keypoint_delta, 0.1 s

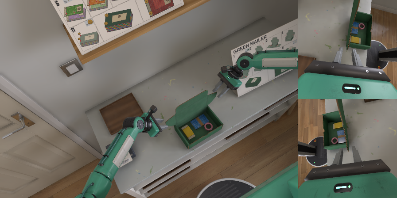R 216 1024 578, -55 77 -32, -50 0 87, 30. L -72 1019 417, 55 78 31, 50 -1 -87, 30. Base. Camera 1186, -12 87 48, 99 14 0

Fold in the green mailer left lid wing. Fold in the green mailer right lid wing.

R489515492501500501501500501 L513517507500500500500500500 B500500500
